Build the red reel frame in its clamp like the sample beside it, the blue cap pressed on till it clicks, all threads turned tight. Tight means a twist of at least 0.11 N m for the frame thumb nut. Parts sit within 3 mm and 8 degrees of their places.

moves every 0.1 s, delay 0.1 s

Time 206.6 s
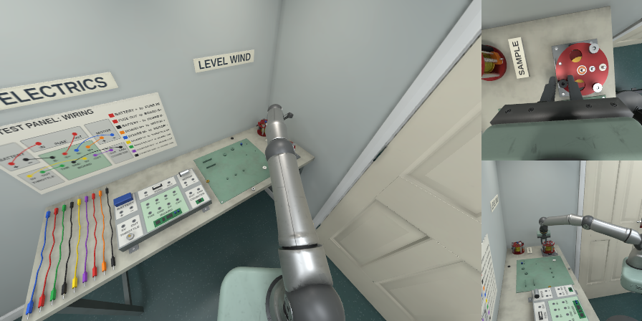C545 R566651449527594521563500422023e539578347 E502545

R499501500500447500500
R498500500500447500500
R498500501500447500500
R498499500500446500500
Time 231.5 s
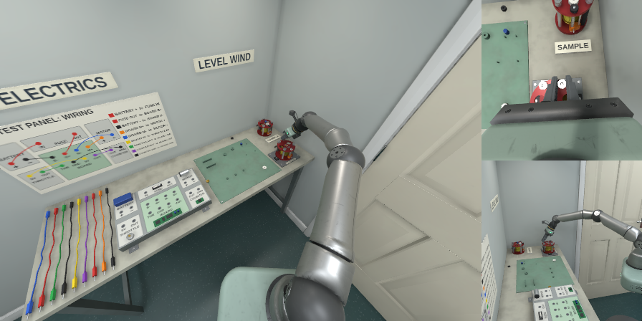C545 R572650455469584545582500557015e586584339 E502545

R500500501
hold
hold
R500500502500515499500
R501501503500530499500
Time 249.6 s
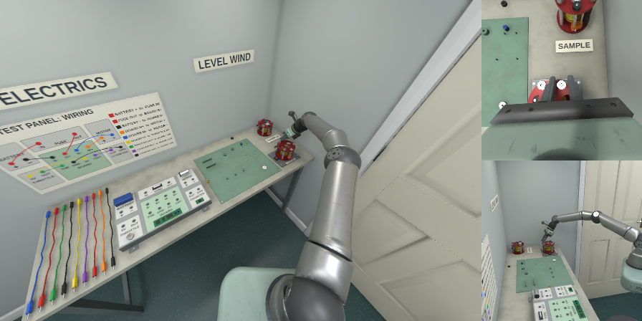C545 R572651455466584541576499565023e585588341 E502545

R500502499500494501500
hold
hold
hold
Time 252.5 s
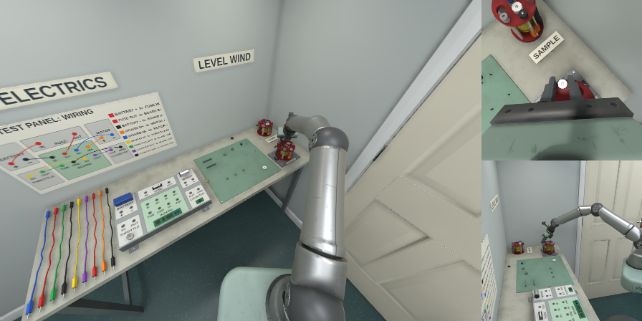C545 R572651455495584553599499512023e578572339 E502545

R501499500500453501500
R501500499500461501500
R500502499500470501500
R500502499500483501500
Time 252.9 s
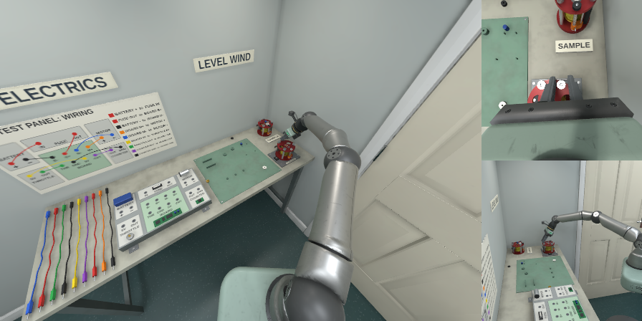C545 R572651455465584541576500565023e585588341 E502545

R500502499500496500477
R501500500500511500500
R503499503501525499500
R503499503500536499500e506453482
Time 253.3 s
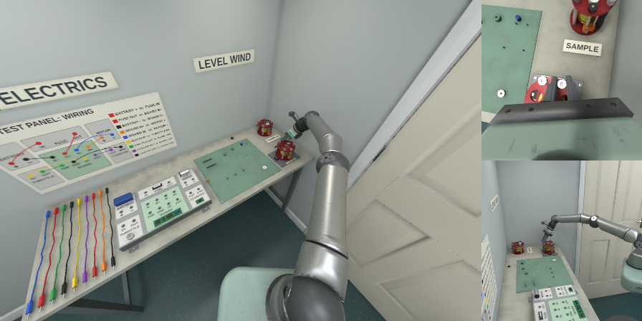C545 R571651455461584538570501571016e584592343 E502545

R503500502500545500500
R503500501500548500500
R503501500500548500500
R503501499500548500500
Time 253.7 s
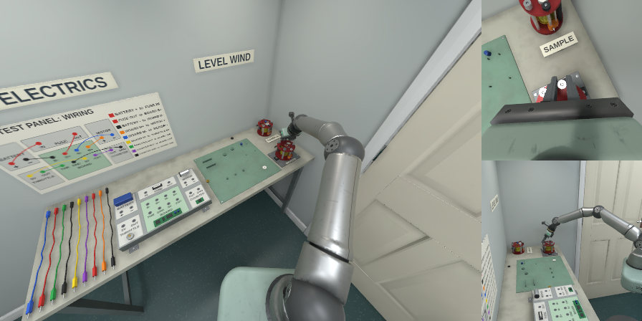C545 R572651455492584553599500516016e577572339 E502545

R503501499500549500500
R502500499500550500500
R502500499500549500500
R501499499501543500500
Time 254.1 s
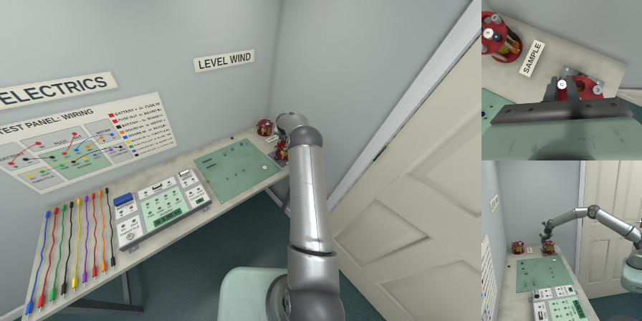C545 R574651455535584542578499437016e544575346 E502545

R500499500501535500500
R499499500501524500500
R498499501
R498499502501496500510
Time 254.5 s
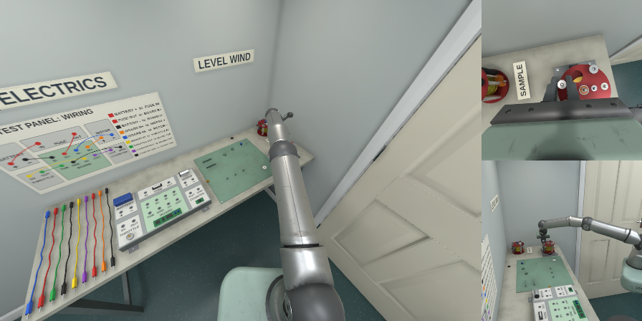C545 R575651454549584522542499409016e541591351 E502545

R498499503501482500507
R498500502500470500500
R498500501500459501500e523450482
R498501501500453501500
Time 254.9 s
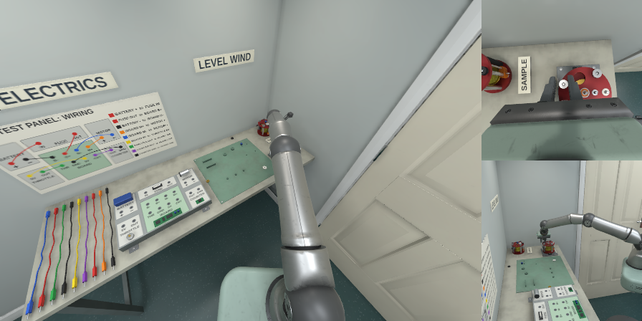C545 R574651455542584534563500423023e542579348 E502545

R498501500500451500500
R497501500500451500500
R497500501500451501500
R498499501500452501500
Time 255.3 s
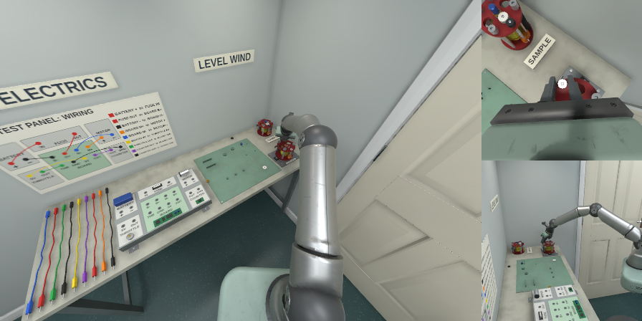C545 R573652455509584553599499484023e564567340 E502545

R499499501500451501500
R500499500500453501500
R502500499500461501500
R501501498500470501500
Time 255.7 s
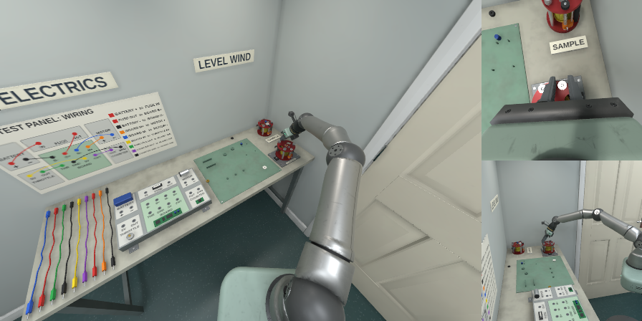C545 R572651455468584544580500560023e585589341 E502545

R500502498500482500500
R500502499500494500500
hold
hold
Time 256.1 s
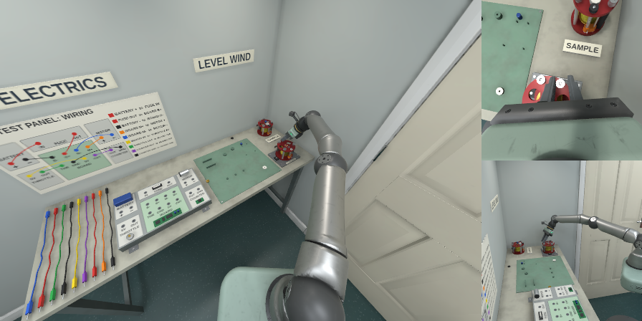C545 R572651455459584535565500576023e582596345 E502545

R500500501500513500477
R501499502500525500500
R502499500500536500500
R501502501500544500500
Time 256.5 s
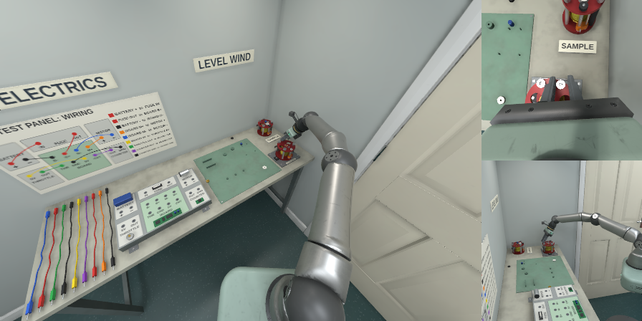C545 R572651455469584545582500557023e585582340 E502545

R502501499500547499500
R503500499499548500500e444465505
R503500500499549500500
R503500499500549500500
